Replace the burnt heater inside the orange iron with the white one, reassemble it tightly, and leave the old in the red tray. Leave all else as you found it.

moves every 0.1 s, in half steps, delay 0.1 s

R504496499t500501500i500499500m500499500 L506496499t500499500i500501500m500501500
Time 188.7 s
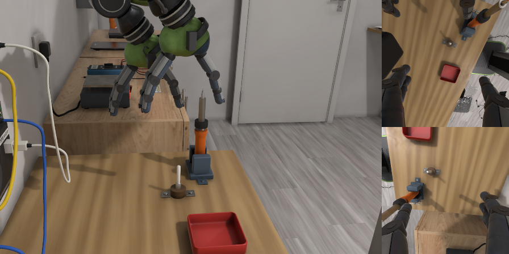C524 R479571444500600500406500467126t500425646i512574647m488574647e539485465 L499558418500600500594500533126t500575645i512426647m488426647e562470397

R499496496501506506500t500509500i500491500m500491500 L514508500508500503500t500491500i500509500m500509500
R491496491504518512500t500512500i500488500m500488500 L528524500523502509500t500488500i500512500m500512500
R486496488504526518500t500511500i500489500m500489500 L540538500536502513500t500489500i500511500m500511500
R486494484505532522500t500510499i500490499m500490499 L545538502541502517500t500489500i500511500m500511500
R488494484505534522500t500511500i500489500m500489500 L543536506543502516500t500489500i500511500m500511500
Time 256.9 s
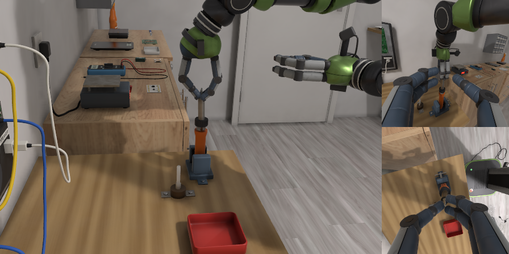C524 R509569459507600504600494498000t500491644i512509646m488504645e603505490 L550545444408499539539500592026t500522645i512479646m488479646e649497359

Rt500506498i500491497m500497499
R501500502t500507497i500490496m500497499
hold
Rt500507497i500489496m500497499
hold
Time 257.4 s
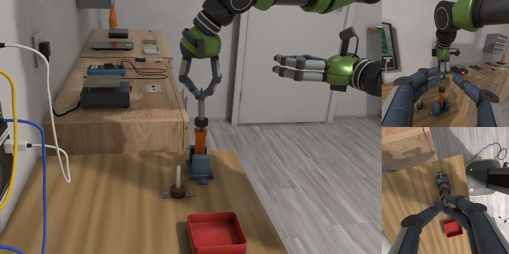C524 R509569460507600504600494498000t500492645i512509647m488502645e602505490 L550545444408499539539500592026t500522645i512479646m488479646e649497359

Rt500509496i500488495m500496498
Rt500510495i500487494m500495497
Rt500511495i500486494
Rt500512494i500485493m500495497
R504498498t500513494m500495498
Ri500484492m500494497
R505496497i500484493
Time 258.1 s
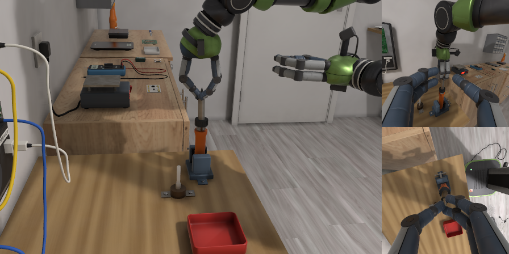C524 R509569459507600504600493498000t500492644i512509647m488500644e603505490 L550545444408499539539500592026t500522645i512479646m488479646e649497359

R506496499t500508497i500488495m500499500
R506494499t500506498i500490496m500501501
R504492500
R503490501
R503488501m500499499
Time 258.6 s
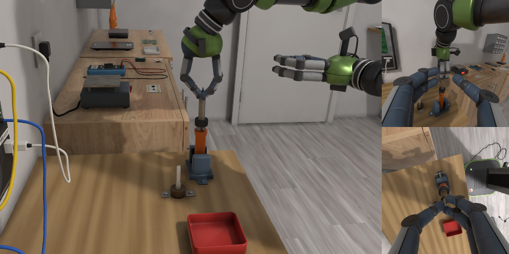C524 R510567459506600504600494498000t500491645i512508647m488501645e603505490 L550545444408499539539500592026t500522645i512479646m488479646e649497359

R501490502
R501488502t500508497i500489496m500498499
Rt500507497i500490496
Rt500507497i500489495
Rt500505498i500491496
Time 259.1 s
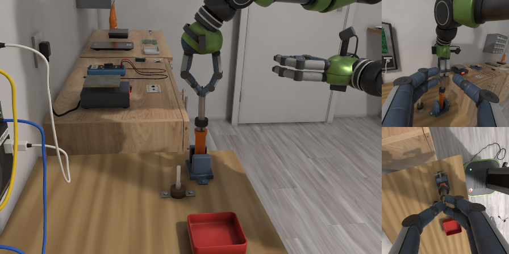C524 R510566459507600504600494498000t500493645i512507647m488501645e603505490 L550545444408499539539500592026t500522645i512479646m488479646e649497359

Rt500507496i500490495m500497498
Rt500509496i500488495m500495498
Rt500508496i500491496m500496498
R502500499t500502500i500497499m500499500
R502504499t500499500i500501500m500501500
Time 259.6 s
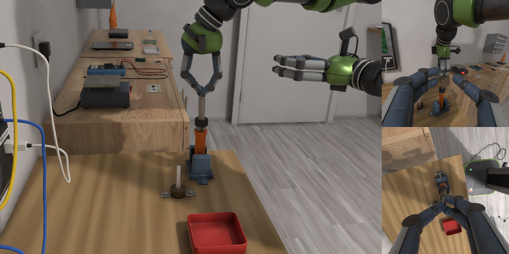C524 R510566459507600504600494498000t500493644i512507647m488501644e603505490 L550545444408499539539500592026t500522645i512479646m488479646e649497359

Rt500497500i500503500m500503500
R503504501t500496500i500504500m500504500
Rt500495500i500504499m500505500
R504504503t500488501i500512500m500515502
R504514503499512503500t500482501i500518500m500522502
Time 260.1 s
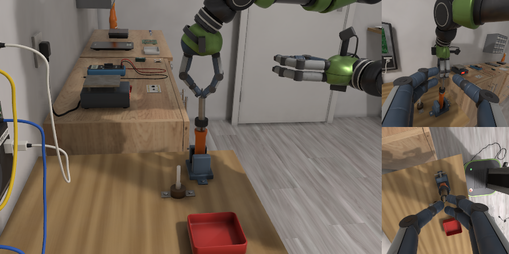C524 R510567459506600504600494498006t500487645i512512647m488507645e603505490 L550545444408499539539500592026t500522645i512479646m488479646e649497359

R503526505498524505500m500520502
R503534505498532505500
R503536505498534505500m500506500
R503536505499536507500
R503538505498536508500
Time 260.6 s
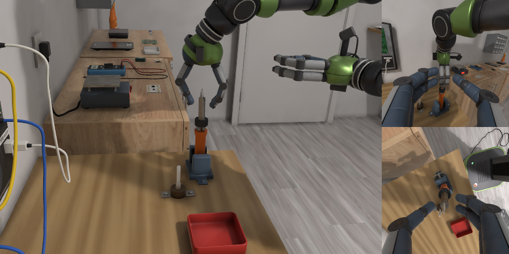C524 R510573460504600502598497478039t500471646i512528647m488527647e603505489 L550545444408499539539500592026t500522645i512479646m488479646e649497359

R502542504498536508500m500501500
R502546504498534505500
R502544504499526503500
R501538502499518503500
R503524501
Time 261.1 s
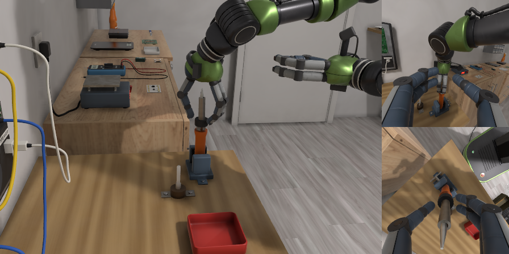C524 R510583461500600501589500455040t500471646i512528647m488528646e601504488 L550545444408499539539500592026t500522645i512479646m488479646e649497359

R503510501500504500500
hold
hold
R503498501t500505500i500495500m500496500
Ri500494500m500495500
Rt500506500
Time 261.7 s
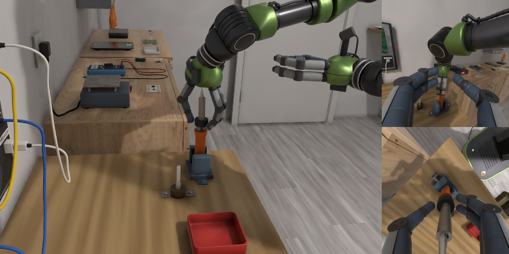C524 R510586461500600500588500452039t500472646i512528647m488527646e600504487 L550545444408499539539500592026t500522645i512479646m488479646e649497359

Rt500506500i500494500m500495500
Rt500506500i500494500m500495500
Rt500501500i500494500m500495500
Ri500499499m500495500
Rt500506498i500495498m500498499
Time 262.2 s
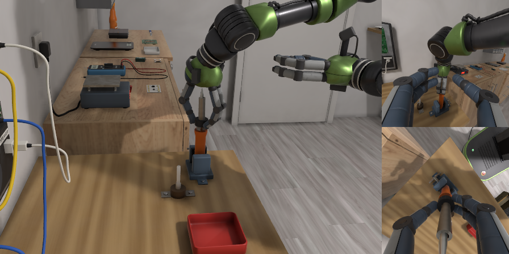C524 R510586461500600500588500452026t500477646i512520647m488520647e600504487 L550545444408499539539500592026t500522645i512479646m488479646e649497359

Rt500514495i500490496m500493497
Rt500521492i500485495m500488496
Rt500522491i500484494m500487495
hold
Rt500520492m500487495
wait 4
R503496501
R503494501
R503492501
R504490500
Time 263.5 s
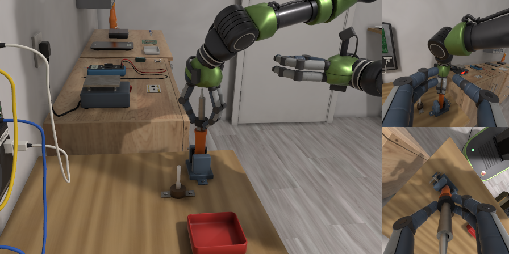C524 R510586461500600500588500452022t500480645i512519646m488519646e600504487 L550545444408499539539500592026t500522645i512479646m488479646e649497359

hold
hold
hold
hold
R500504500500498500500t500515495i500488496m500490497
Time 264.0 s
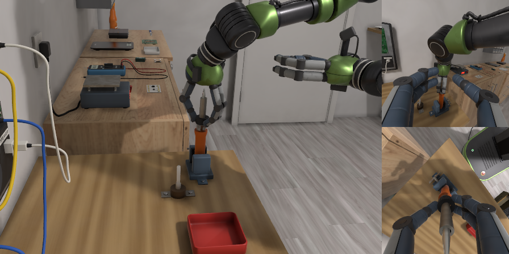C524 R510585461500600500588500452022t500480645i512519646m488519646e600504487 L550545444408499539539500592026t500522645i512479646m488479646e649497359

R500506500500496500500t500505499i500496499m500497499
R501506502500494500500t500499500i500501500m500501500
R501502502500494500500t500498500i500502500m500502500
R503500501500494500500t500497500i500503500m500503500
R503496501500494500500m500503500
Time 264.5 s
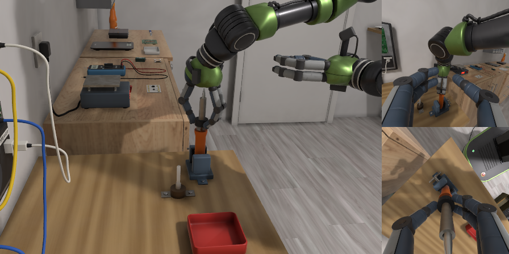C524 R510586461500600501589500455027t500477645i512521647m488521646e600504487 L550545444408499539539500592026t500522645i512479646m488479646e649497359

R503484501500488500500i500502500
R501470502501480502500i500502500
R501456502499472503500t500499500m500501500
R501452502500470500500m500501500
R503454501500472500500t500499500
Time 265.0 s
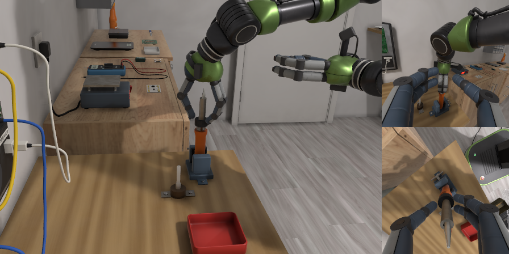C524 R510581461500600501594501466031t500476646i512524647m488523646e603505489 L550545444408499539539500592026t500522645i512479646m488479646e649497359

R503462501500476500500
R503474501500484500500
hold
hold
hold
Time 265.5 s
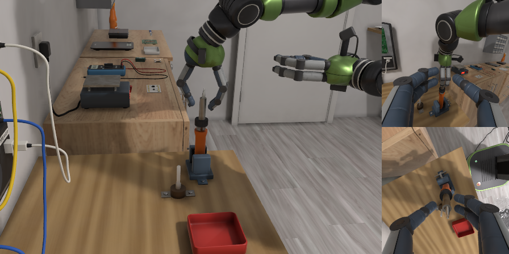C524 R510574461500600501598500482032t500475646i512524647m488524646e606505491 L550545444408499539539500592026t500522645i512479646m488479646e649497359

Rt500504500i500495500m500496500
Rt500505500
Rt500505500i500495500m500496500
Rt500505500i500494500m500496500
Rt500505500i500494500m500496500
Rt500505500i500494500m500496500
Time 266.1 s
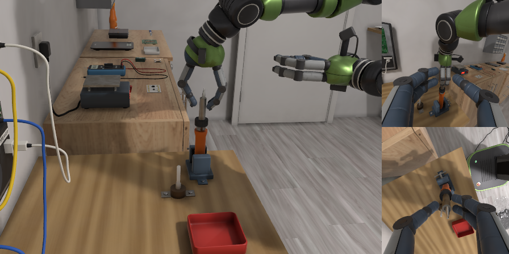C524 R510574461500600501598500482021t500481646i512518647m488519646e606505491 L550545444408499539539500592026t500522645i512479646m488479646e649497359

Rt500505500i500494500m500496500
Rt500505500i500494500m500496500
Rt500505500i500494500m500496500
Rt500503500i500497500m500496500
Rt500500499i500500499m500496500
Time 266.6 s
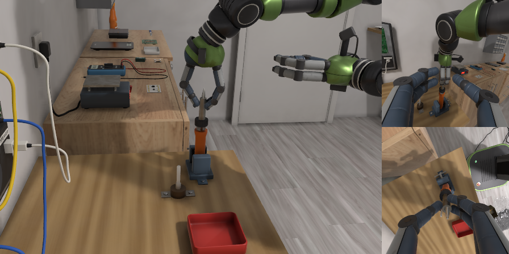C524 R510574461500600501598500482009t500487646i512512647m488514646e606505491 L550545444408499539539500592026t500522645i512479646m488479646e649497359

Rt500499499i500500499m500495500
Rt500504498i500495498m500499499
Rt500509497i500492497m500498498
Ri500493498
R501496502t500509497i500494498m500496498
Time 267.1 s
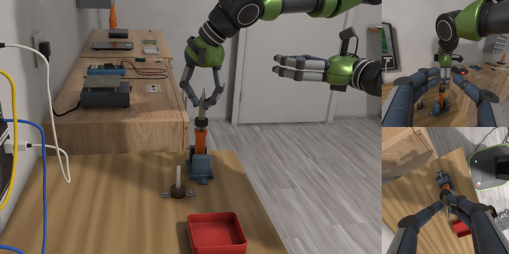C524 R510574461500600501598500482006t500488645i512510646m488512646e606505491 L550545444408499539539500592026t500522645i512479646m488479646e649497359

R503490501i500493498m500494498
R503484501
R502482499
R502478499i500492497
R502472499t500509497m500493498
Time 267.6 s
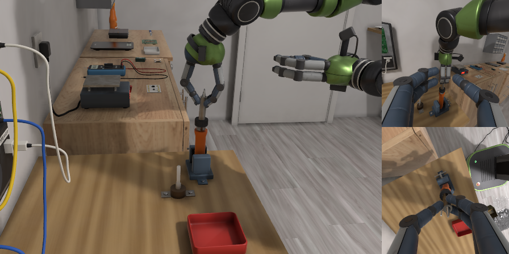C524 R510572461500600501598500482005t500489645i512509647m488512646e606505491 L550545444408499539539500592026t500522645i512479646m488479646e649497359

R503468501t500510496i500492497m500492497
R503472501t500508497i500494498
R503482501t500506498i500495498m500493497
Rt500507497m500492497
Rt500506498m500493498
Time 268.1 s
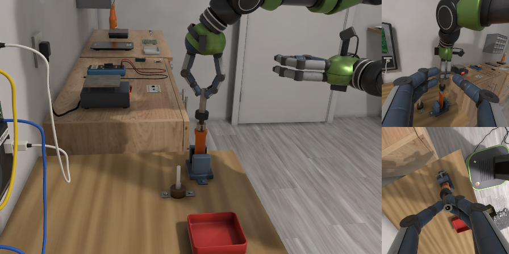C524 R510567461500600501598500482004t500489645i512508647m488513646e606506491 L550545444408499539539500592026t500522645i512479646m488479646e649497359

hold
hold
R503498501m500493497
R503496501t500508497m500492497
R503482501t500509496i500494497m500492496
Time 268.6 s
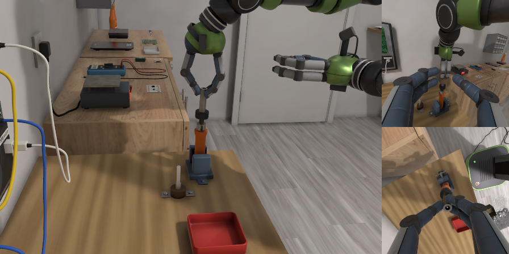C524 R510567461500600501598500482004t500489645i512508647m488512647e606506491 L550545444408499539539500592026t500522645i512479646m488479646e649497359

R501466502
R501448502
R501434502m500491497
R502418499
R496412500
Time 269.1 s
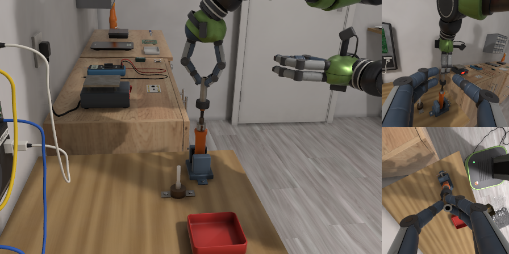C524 R509557461500600501598500482004t500490645i512508646m488513646e606506491 L550545444408499539539500592026t500522645i512479646m488479646e649497359

R467428497
R433458498t500509496i500493497m500490496
R410492497t500511495i500492496m500489495
R402520496t500509496i500493497m500490496
R412546497t500510496i500492497m500489495
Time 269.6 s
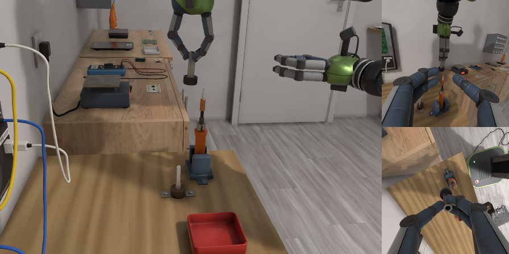C524 R500546460500600501598500482004t500490645i512508646m488513646e596503488 L550545444408499539539500592026t500522645i512479646m488479646e649497359

R424564498498500501500t500512495i500491497m500488495
R440572498
R452570499
R461562499
R470550498
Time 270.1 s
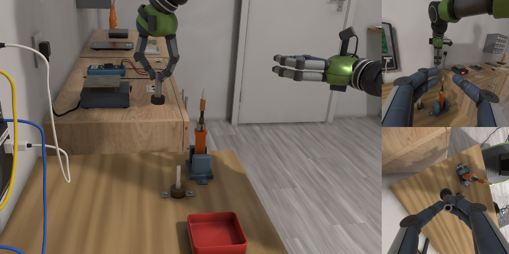C524 R482559459501600500598499482003t500490645i512507647m488512646e581497484 L550545444408499539539500592026t500522645i512479646m488479646e649497359

R481530499
R494514501
R501502502t500510496i500494497m500489495
Rt500507497i500495498m500491496
hold
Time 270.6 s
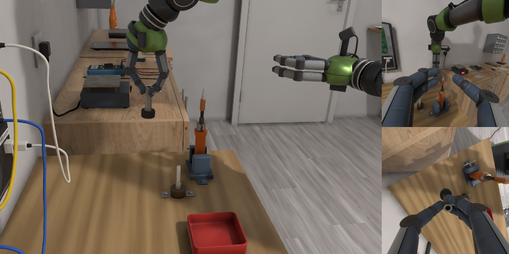C524 R478567459500600500598500482003t500490645i512507647m488512646e576495482 L550545444408499539539500592026t500522645i512479646m488479646e649497359

Rt500508497
hold
R503500501
R503508501e498510501 L503508501e500510500
R503522501e498524501 L503522501e500524500
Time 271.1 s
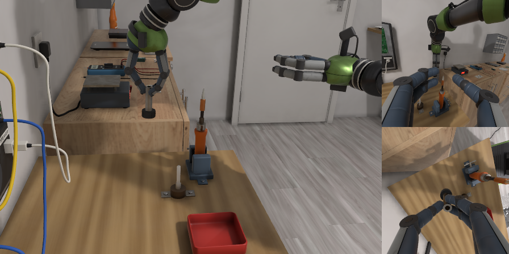C524 R478566459500600500598500482004t500489645i512508647m488512646e576495482 L550545444408499539539500592026t500522645i512479646m488479646e649497359

R503538501e498538501 L503540501e498540501
R501552502e497544499 L501552502e497548504
R500556500e496546500 L501558502e496552505
R500556500e497548499 L501558502e496552505
R502550499e498550501 L503552501e498550501
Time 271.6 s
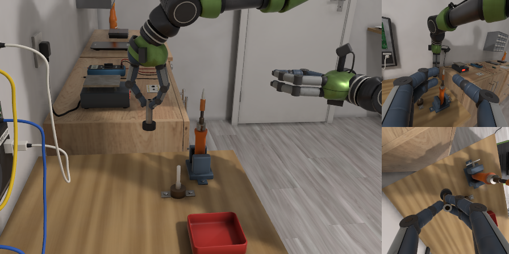C524 R478577459500600500598500482004t500489645i512508647m488512646e576505482 L550556444408499539539500592026t500522645i512479646m488479646e648508360

R503548501e500550500 L503548501e500550500
R503546501e500550500 L503546501e502548499
R503546501e498550501 L503548501e500550500
R503548501e498550501 L503548501e500550500
R501548502e498550501 L503550501e500550500
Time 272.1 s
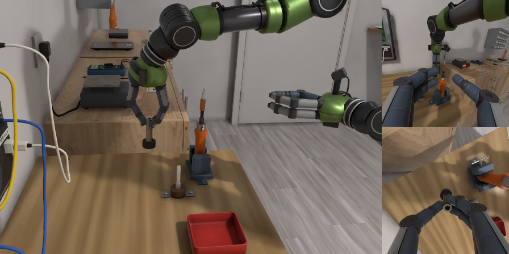C524 R478589459500600500598500482004t500489645i512508647m488512646e576516482 L550567444408499539539500592026t500522645i512479646m488479646e648519360

R501548502e498550501 L503548501e500550500
R501542502e500550500 L503544501e502550499
R503532501e503550501 L503534501e504546495
R503518501
hold
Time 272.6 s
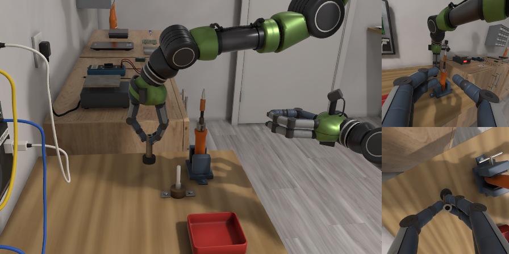C524 R478598459500600500598500482004t500489645i512508647m488512646e576527482 L550577444408499539539500592026t500522645i512479646m488479646e649530359

L501500502
hold
hold
hold
R499508498501500497500
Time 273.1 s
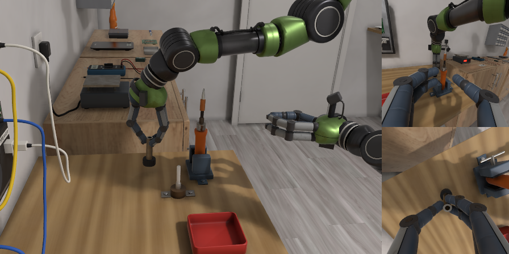C524 R478599459500600500598500482004t500489645i512508647m488512646e576527482 L550578444408499539539500592026t500522645i512479646m488479646e649530359

R498518496503500494500
R498524496
R500524500 L503500501
R501522502
R501518502
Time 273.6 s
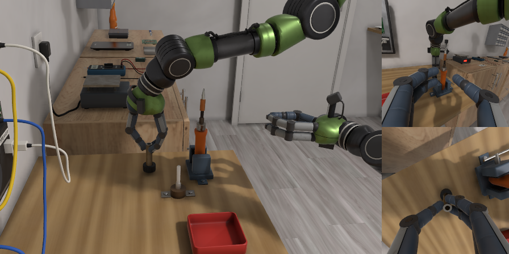C524 R477604459503600502598497482004t500489645i512508647m488512646e572525481 L550578444408499539539500592026t500522645i512479646m488479646e649530359

R503514501
R503512501
R503508501
R500504500
hold
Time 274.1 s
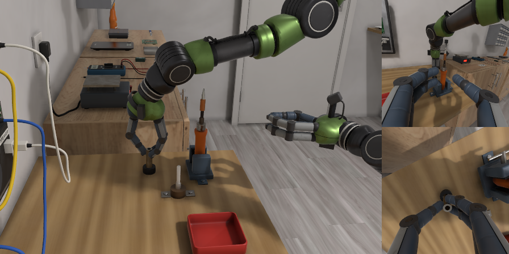C524 R477607459503600502598498482004t500489645i512508647m488512646e571524481 L550578444408499539539500592026t500522645i512479646m488479646e649530359

hold
R503500501
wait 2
Rt500504498i500497499m500495498
Rt500499500i500499500m500500501
Rt500498500i500502500m500501500
Rt500498500i500503500m500503500
Rt500497500i500505500m500504500
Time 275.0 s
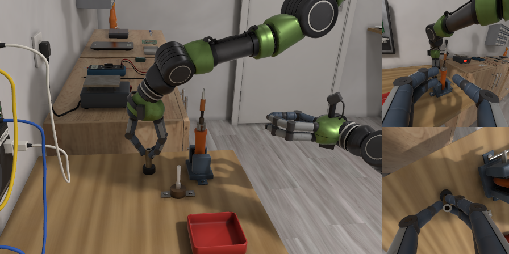C524 R477607459503600502598498482007t500487645i512509647m488513646e571524481 L550578444408499539539500592026t500522645i512479646m488479646e649530359

Rt500492500i500512500m500509500
Rt500492500i500513500m500510500
Ri500508500m500505500
Rm500500501
Rm500498500
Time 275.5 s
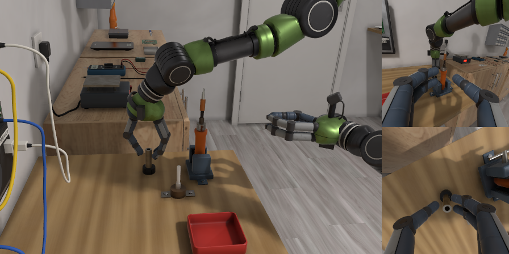C524 R477607459503600502598498482026t500478645i512521647m488522647e571524481 L550578444408499539539500592026t500522645i512479646m488479646e649530359

hold
Rm500499500
R503488501
R503470501
R503446501
R505424502502498499500
R510404501
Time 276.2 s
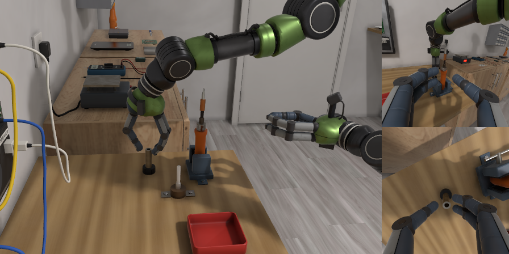C524 R477601459503600502598498482026t500478645i512521647m488520647e574526481 L550578444408499539539500592026t500522645i512479646m488479646e649530359

R514390501501496497500
R518380499501494497500
R521376500501494497500
R532380501501494497500
R550386500500492496500
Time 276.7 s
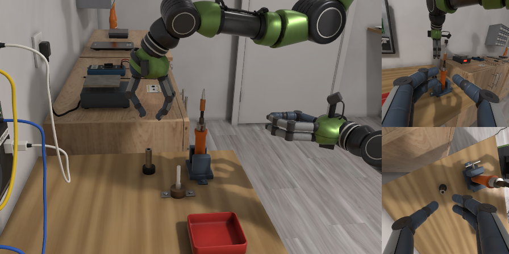C524 R480578459503600503599497485026t500478645i512521647m488520647e577528482 L550578444408499539539500592026t500522645i512479646m488479646e649530359

R572402499502490495500
R593420500502490495500
R607448501
R615480502501496497500
R598520501
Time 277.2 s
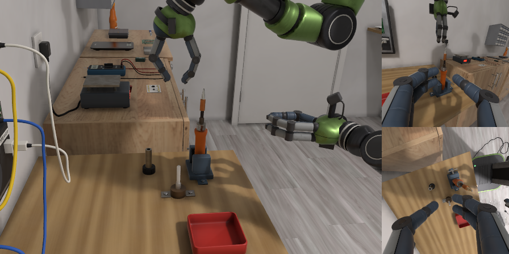C524 R497557459505600503599495491026t500478645i512521647m488520647e586532484 L550578444408499539539500592026t500522645i512479646m488479646e649530359

R562554501
R528568501
R507564501
R503546501
hold
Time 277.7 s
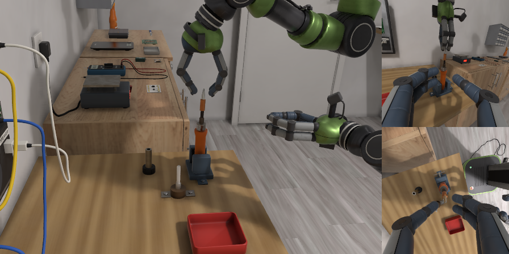C524 R510568459507600504599494492026t500478645i512521647m488520647e600536488 L550578444408499539539500592026t500522645i512479646m488479646e649530359

hold
hold
Rt500504500i500495500m500496500
R501500502t500505500m500495500
Ri500495500m500495500
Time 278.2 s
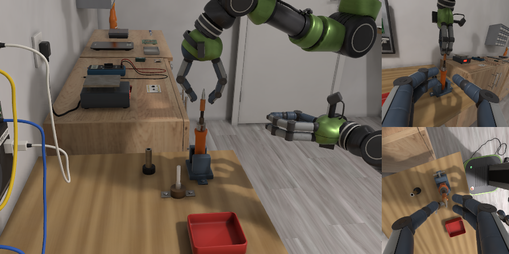C524 R510570459506600504599494492022t500480645i512519647m488519647e600537488 L550578444408499539539500592026t500522645i512479646m488479646e649530359

Rt500505500i500494500m500495500
Rt500505500i500495500m500495500
Rt500505500i500494500m500495500
Rt500505500i500494500m500495500
Rt500505500i500494500m500494500
